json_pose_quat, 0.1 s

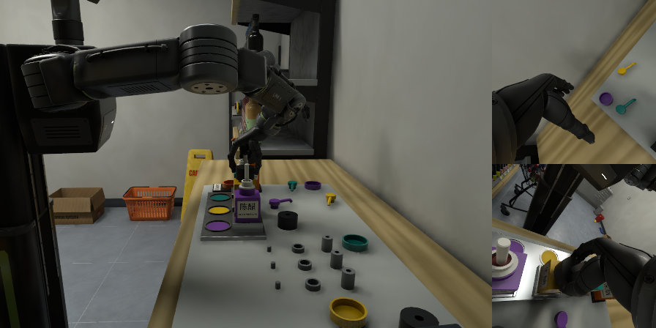R 461 -107 994, -1 0 -100, -79 62 1, 46, tips 13 10 104, 20 68 105, 5 68 105, -8 33 55, -18 33 50. L 662 130 1092, 1 0 -100, -92 40 0, 81, tips 13 10 103, 18 -89 104, 3 -90 105, -11 -90 102, -24 -88 86. Base. Camera 275 -942 1217, 21 95 -24, 98 -22 0
{"right": {"position": [0.461, -0.107, 0.994], "rotation": [0.001, 0.438, -0.899, -0.003], "gripper": 0.046, "thumb": [0.013, 0.010, 0.104], "index": [0.020, 0.068, 0.105], "middle": [0.005, 0.068, 0.105], "ring": [-0.008, 0.033, 0.055], "little": [-0.018, 0.033, 0.050]}, "left": {"position": [0.662, 0.130, 1.092], "rotation": [0.003, -0.550, 0.835, -0.001], "gripper": 0.081, "thumb": [0.013, 0.010, 0.103], "index": [0.018, -0.089, 0.104], "middle": [0.003, -0.090, 0.105], "ring": [-0.011, -0.090, 0.102], "little": [-0.024, -0.088, 0.086]}, "base": [0.000, 0.000, 0.000]}

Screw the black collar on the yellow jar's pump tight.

{"right": {"position": [0.460, -0.108, 0.994], "rotation": [0.001, 0.438, -0.899, -0.002], "gripper": 0.028, "thumb": [0.013, 0.014, 0.104], "index": [0.020, 0.063, 0.105], "middle": [0.005, 0.063, 0.105], "ring": [-0.008, 0.034, 0.055]}}
